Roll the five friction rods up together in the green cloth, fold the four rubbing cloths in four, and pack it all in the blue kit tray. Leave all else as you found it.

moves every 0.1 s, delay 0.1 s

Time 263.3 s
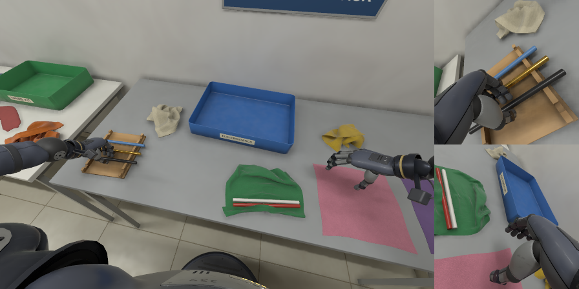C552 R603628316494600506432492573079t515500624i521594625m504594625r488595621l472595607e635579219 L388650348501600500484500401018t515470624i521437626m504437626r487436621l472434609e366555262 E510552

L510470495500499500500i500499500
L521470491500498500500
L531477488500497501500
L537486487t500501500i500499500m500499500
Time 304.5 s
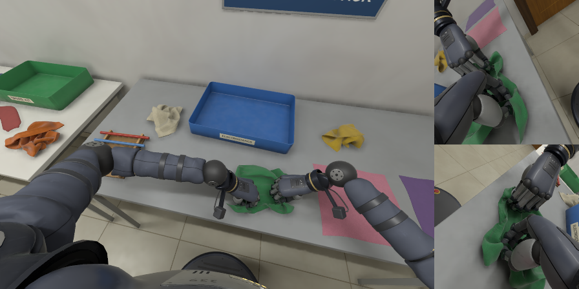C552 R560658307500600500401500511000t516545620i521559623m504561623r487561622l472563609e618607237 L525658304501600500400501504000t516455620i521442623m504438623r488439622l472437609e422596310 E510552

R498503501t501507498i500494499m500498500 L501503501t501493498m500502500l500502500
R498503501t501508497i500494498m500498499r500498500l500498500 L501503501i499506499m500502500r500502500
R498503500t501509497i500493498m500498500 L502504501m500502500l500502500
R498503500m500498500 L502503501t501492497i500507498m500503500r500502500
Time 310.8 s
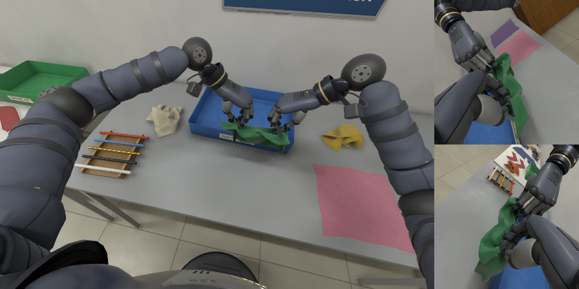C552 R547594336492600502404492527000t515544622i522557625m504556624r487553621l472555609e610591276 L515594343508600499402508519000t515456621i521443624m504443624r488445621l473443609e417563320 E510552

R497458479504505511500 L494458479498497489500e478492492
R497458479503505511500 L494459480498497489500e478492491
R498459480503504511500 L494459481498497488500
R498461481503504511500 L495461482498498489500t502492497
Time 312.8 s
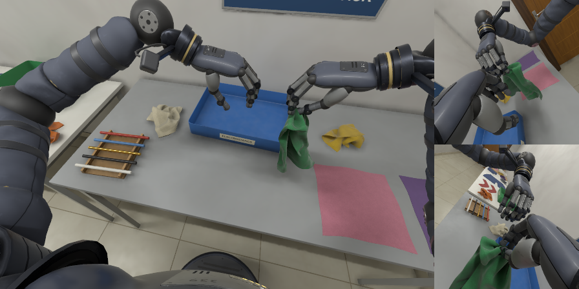C552 R545566323469594513413466536000t515544622i522557625m504556624r487553621l472555609e616588271 L512566330534594496407534512039t515480624i521426625m504426625r487425622l472424609e404559315 E510552

hold
hold
hold
hold
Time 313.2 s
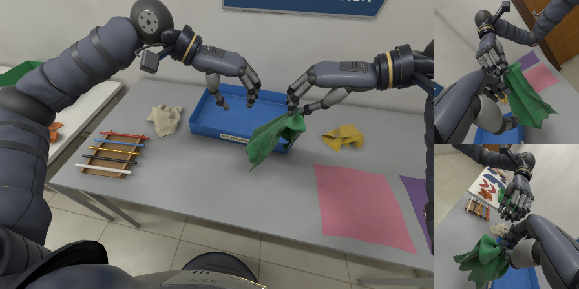C552 R545566323469594513413466536000t515544622i522557625m504556624r487553621l472555609e616588271 L512566330534594496407534512040t515481624i521426625m504425625r487425622l473423609e404559315 E510552

hold
R500497500500501501500 L490493502500497500500t500502500i500498500m500499500r500499500l500498500
R501494500501502502500 L479486504500494500500t500504500i500496500m500496500r500496500l500496500
R500492499502502503500 L471487505496491500500t500505500i500495500m500495500r500495500l500495500
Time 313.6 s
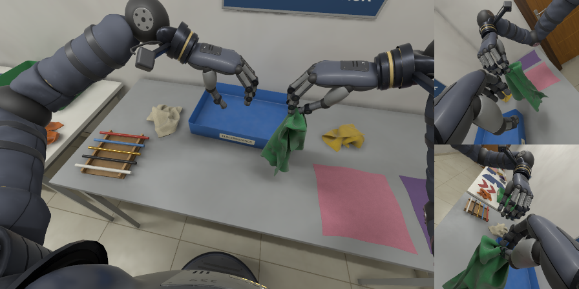C552 R545565323467593514414464537000t515544622i522557625m504556624r487553621l472555609e615588271 L508563331534594497406534508043t515482624i521424625m504424625r487423622l473421609e400558312 E510552

R500492498502502503500 L468493506492489500500e473494481
R500493499501502502500 L470501507489488500500t500503500i500497500m500497500r500497500l500497500e474497480
R501495500501502502500 L473507506488488500500t500503500i500498500m500498500r500498500
R501496500501502502500 L476512504487489500500
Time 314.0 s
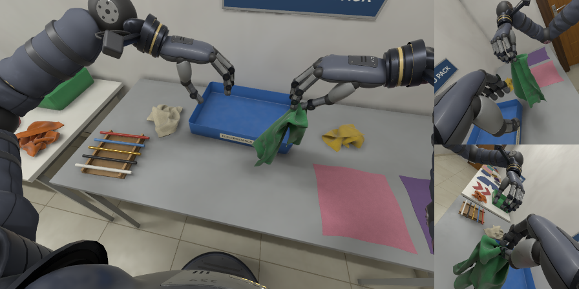C552 R545561323464592517417460539000t515544622i522557625m504556624r487553621l472555609e616588271 L495563333536593489407534486052t515487624i521419625m504419625r487419622l473417609e390557304 E510552

R501496500501501502500 L478514504486489500500t500502500i500498500m500498500r500498500l500498500
R501496499501501502500 L479517503486489500500
R501497499501502502500 L481519502486488500500t500502500i500498500m500498500r500498500
R500497500501502502500 L483520502486488500500
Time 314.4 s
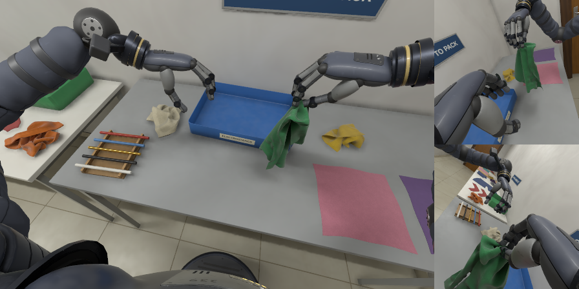C552 R545560323462590519419457540000t515544622i522557625m504556624r487553621l472555609e617588270 L486570334539589477412529464056t515489624i521418625m504417625r487417622l473415609e383559296 E510552

R500497500501501502500 L486521502487489500500t500502500i500499500m500499500r500499500l500499500
R501497499501501502500 L489521501487489500500r500499500
R501497499501502502500 L493520501487489499500i500499500m500499500l500499500
R500497499501502503500 L496520501487489497500
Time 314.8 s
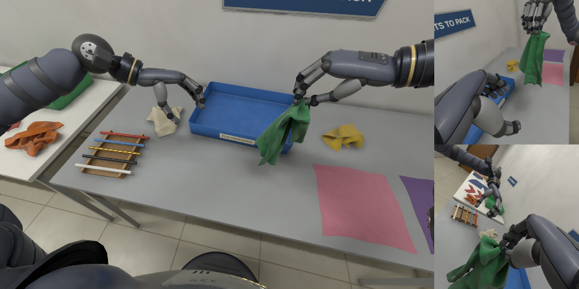C552 R546558323460589521421454541000t515544622i522557625m504556624r487553621l472555609e617589269 L481578334545583466420521444059t515490624i521417625m504416625r487416622l472413609e379561290 E510552

R500497500 L497520500488489495500
R500497500501501502500 L498519500490489493500
R500496500501501502500 L498520500490489491500
R500497499501501502500 L498521500490489490500
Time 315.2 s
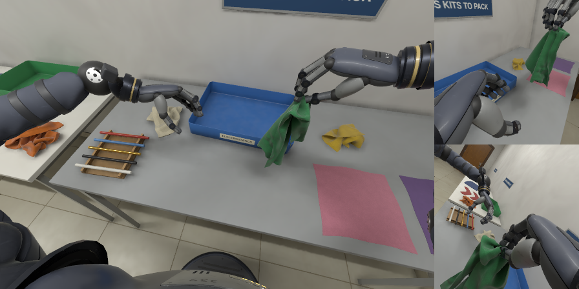C552 R545557323457587523424451542000t515544622i522557625m504556624r487553621l472555609e617590268 L481587334559571462432518429059t515490624i521416625m504416625r487416622l472413609e375563284 E510552

R500497499501501502500 L499521499490488490500
R501497499502502502500 L500521499490488491500
R501497500502502502500 L499522499491489491500
R500497500501501502500 L500523499491489491500
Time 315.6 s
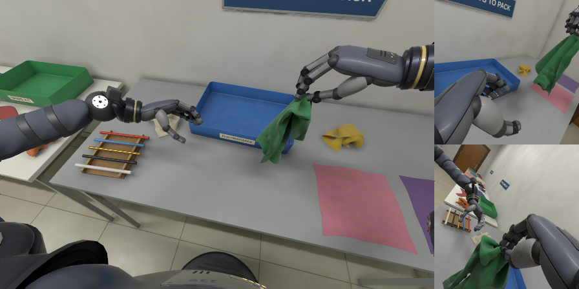C552 R546556323455585526426448543000t515544622i522557625m504556624r487553621l472555609e617591267 L481595334575556464448515416059t515490624i521416625m504416625r487416622l472413609e373566279 E510552

R500496500501501502500 L500523499490488491500
R500497500501501502500 L501524499490489490500
R500497499501501502500 L501524499490489490500
R500497499501502502500 L502525498490488491500
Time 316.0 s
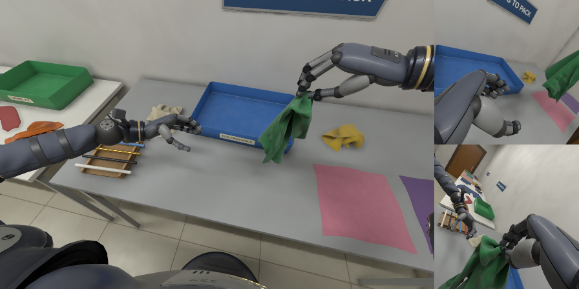C552 R545554323453584528428445543000t515544622i522557625m504556624r487553621l472555609e617592266 L482605334587539471465508407059t515490624i521416625m504416625r487416622l472413609e373572275 E510552

R501497500501502502500 L503524498491489491500e504530485
R501498500 L503519498493492493500e504528485
R500499500501500501500 L501513498495494496500
L500506499498497498500
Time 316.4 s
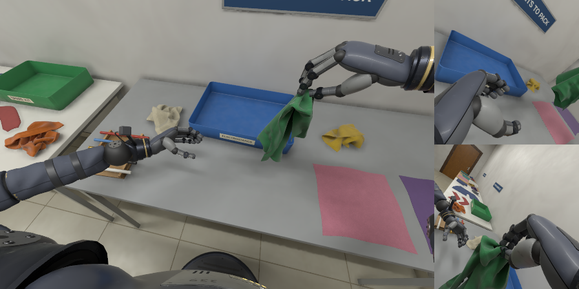C552 R546553323451582530430443543000t515544622i522557625m504556624r487553621l472555609e617592266 L483613334594527479479500402059t515490624i521416625m504416625r487416622l472413609e374583269 E510552

hold
hold
hold
L500500500
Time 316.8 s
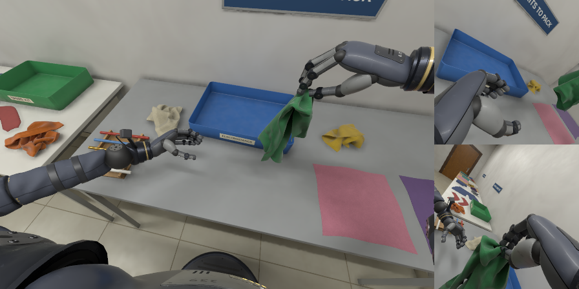C552 R546553323451582530430443543000t515544622i522557625m504556624r487553621l472555609e617592266 L483613334594526480479500402059t515490624i521416625m504416625r487416622l472413609e374584269 E510552

hold
hold
hold
hold
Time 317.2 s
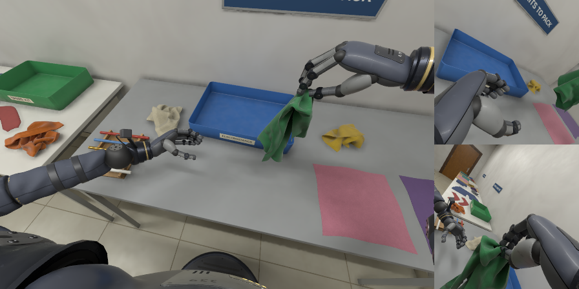C552 R546553323451582530430443543000t515544622i522557625m504556624r487553621l472555609e617592266 L483614334594526480479500402059t515490624i521416625m504416625r487416622l472413609e374584269 E510552

hold
hold
hold
hold
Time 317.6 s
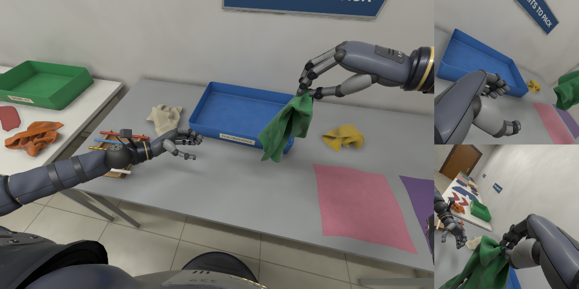C552 R546553323451582530430443543000t515544622i522557625m504556624r487553621l472555609e617592266 L483614334594526480479500402059t515490624i521416625m504416625r487416622l472413609e374584269 E510552

hold
hold
hold
hold
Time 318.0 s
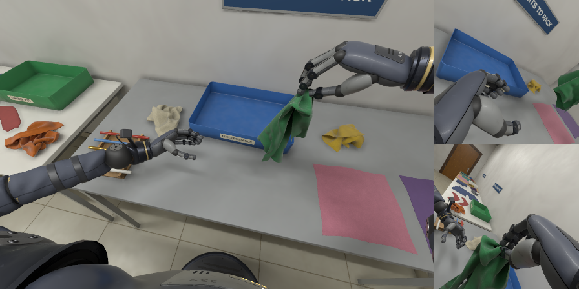C552 R546553323451582530430443543000t515544622i522557625m504556624r487553621l472555609e617592266 L483614334594526480479500402059t515490624i521416625m504416625r487416622l472413609e374584269 E510552

hold
hold
R499501500500503500500 L505501501499501499500t500499500i500501500m500501500l500501500
R498503501500506500500 L510501502499502498500m500500501r500502500l500502500
R497505503500509500500 L513501503499503497500t500494500i499503500m500501500e509514507
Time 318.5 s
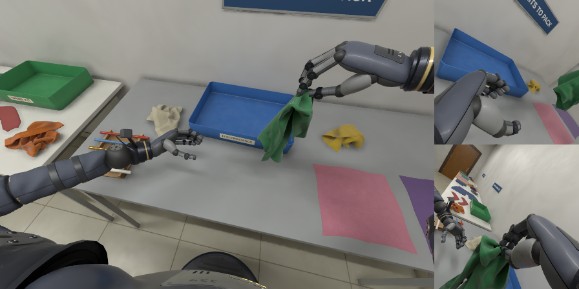C552 R545554323452582532432443545000t515544622i522557625m504556624r487553621l472555609e617593265 L484614334594525479478500402059t515490624i521416625m504416625r487416622l472414609e376585270 E510552

R497506504500510500500 L516502503499503497500t500497500m500503500r500503500l500502500e512518507
R496506504500511500500 L517502504499503497500t500496500i500503500m500502500l500502500e513519507
R496506504500511500500 L517501504499504497500t500499500i500503500m500503500r500503500l500503500e514519507
R496506504500511500500 L516502504498504496500t500497500i500502500m500501500e515519506
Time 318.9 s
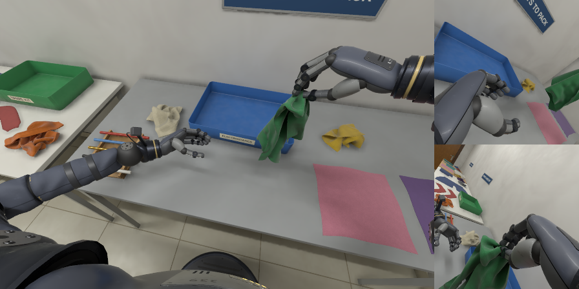C552 R544556325458582538439443555000t515544622i522557625m504556624r487553621l472555609e618593264 L491614335594520474473500404052t515486624i521420625m504418625r487419622l472417609e381593273 E510552

R496506504500511500500 L517502504499504496500t501491499i500504500m500503500r500503500l500502500e516518506
R496506504500511500500 L517502504499503497500t500498500i500501500m500501500e516516507
R496506505500511500500 L517501504499503497500t500494500i500505500m500503500r500503500l500503500e515514508
R496506504501511500500 L517502504499504497500t500501500i500501500m500501500e516513509
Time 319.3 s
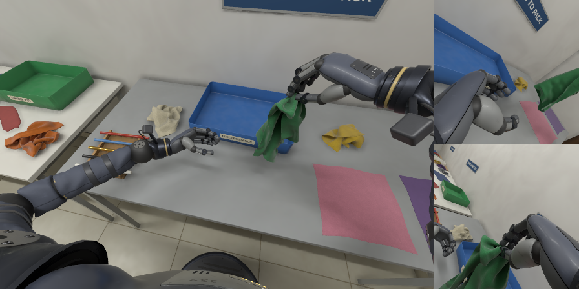C552 R543559327465582545450443565000t515544622i522557625m504556624r487553621l472555609e616595264 L498615337594514468468499405044t515481624i521423625m504421625r487422622l472419609e388601277 E510552

R496506504501511500500 L517502504499504496500t500495499i500503500m500502500r500503500l500503500e516512509
R495507504500511499500 L517502504498503496500t500502500i500501500m500503500e516511509
R495506505500511499500 L517502504498503497500t500498500i500502500m500501500r500503500l500503500
R496506505500511500500 L516502504499504497500t500493499i500504499m500502499l500502500
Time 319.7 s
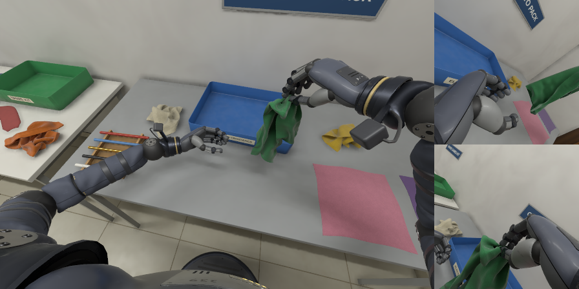C552 R541562329473582550461443572000t515544622i522557625m504556624r487553621l472555609e613596268 L506615339592508462462499407039t515479624i521426625m504424625r487425622l472423609e395605281 E510552

R496506504500511500500 L516502504499504497500t500499500i500501500m500501500l500502500
R497505503500508500500 L513501503499502497500t500496500i500503500m500503500
R498503502500505500500 L508500502500501498500t500504501i500499501
L503500500m500502500
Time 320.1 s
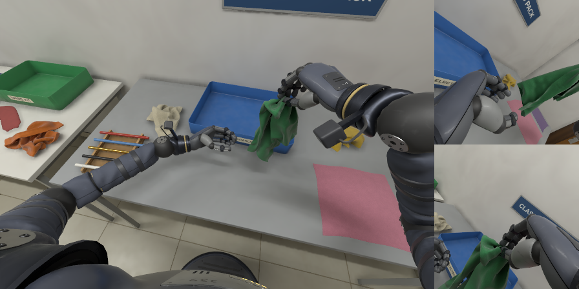C552 R540564331480582554471443577000t515544622i522557625m504556624r487553621l472555609e609597270 L512616340591503458458500409032t515475624i521429625m504426625r487427622l472425609e402609283 E510552

L501500500500500500500i500499500
hold
hold
hold
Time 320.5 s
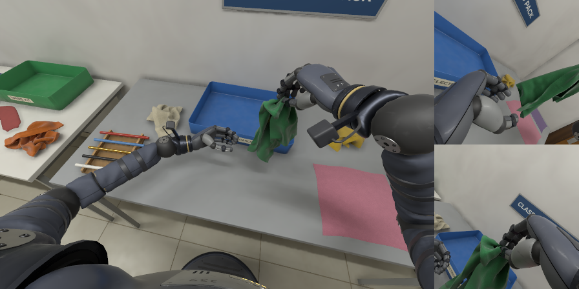C552 R540564331480582554472443577000t515544622i522557625m504556624r487553621l472555609e609597271 L513616340591503458458500409036t515478624i521428625m504427625r487427622l472425609e402609283 E510552

hold
hold
hold
hold
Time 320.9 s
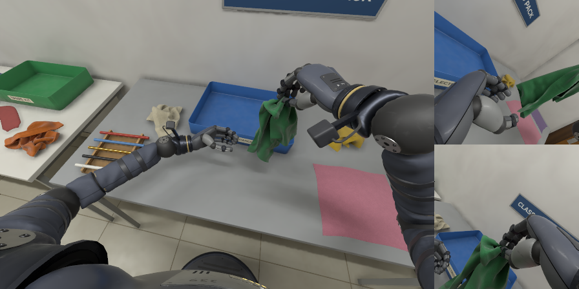C552 R540564331480582554472443577000t515544622i522557625m504556624r487553621l472555609e609597271 L513616340591503458458500409036t515478624i521428625m504427625r487427622l472425609e402609283 E510552

hold
hold
hold
hold
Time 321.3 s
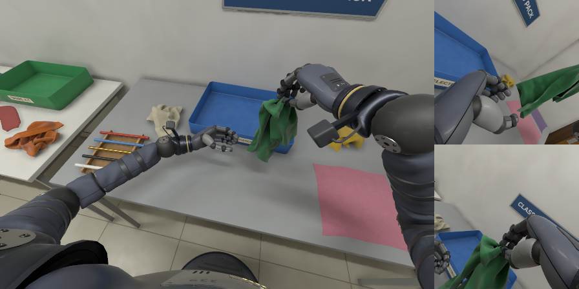C552 R540564331480582554472443577000t515544622i522557625m504556624r487553621l472555609e609597271 L513616340591503458458500409036t515478624i521428625m504427625r487427622l472425609e402609283 E510552

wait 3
L503499498m500501500r500501500
L507499496t500499500m500499500l500501500
L511499494i500501500m500501500
L514499493i501500500m500499500r500501500l500501500
